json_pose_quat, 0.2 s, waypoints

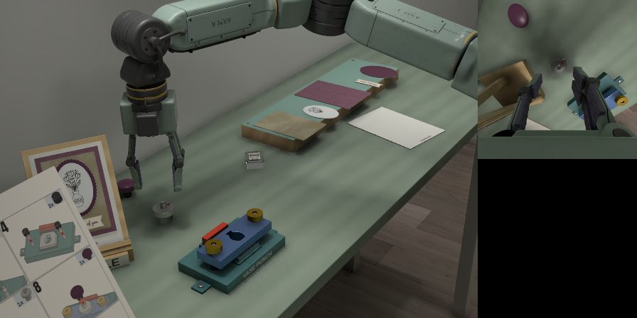R 663 412 96, 0 0 -100, -72 -69 0, 55. Base. Camera -106 1023 660, 60 -64 -48, -74 -67 -4
{"arm": {"position": [0.663, 0.412, 0.096], "rotation": [0.000, 0.920, -0.392, 0.000], "gripper": 0.055}, "base": [0.000, 0.000, 0.000]}

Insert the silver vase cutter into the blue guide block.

{"arm": {"position": [0.662, 0.410, 0.078], "rotation": [0.000, 0.924, -0.382, 0.000]}}
